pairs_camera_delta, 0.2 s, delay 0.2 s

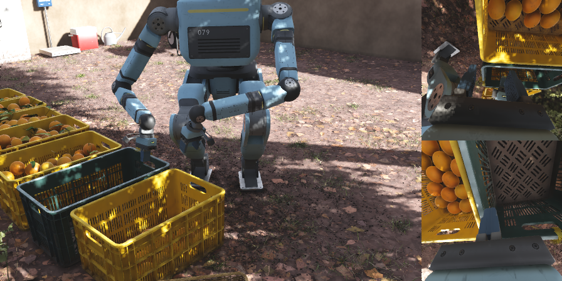R -304 84 2010, -8 98 19, -70 -19 69, 0. L -93 27 1879, -23 78 58, -78 21 -60, 56. Camera 1149, -3 -93 -37

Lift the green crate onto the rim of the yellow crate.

R: position x=+3 y=+37 z=+14 | L: position x=+0 y=+1 z=+0
